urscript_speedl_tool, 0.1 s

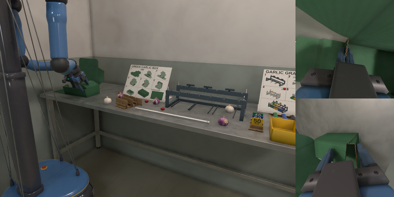R -502 346 1546, 22 85 48, -37 53 -76, 71. L -648 394 1747, 21 88 44, 90 0 -43, 6. Base. Camera 435, 0 27 96, 100 -1 0

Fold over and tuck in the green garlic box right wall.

speedl(in_tool([-0.007, -0.033, 0.022, 0.13, 0.07, -0.03]), a=5) # right
rq_move(121) # right
speedl(in_tool([0.000, 0.000, 0.000, 0.00, 0.00, 0.00]), a=5) # left
rq_move(255) # left
set_base([0.000, 0.000, 0.00])
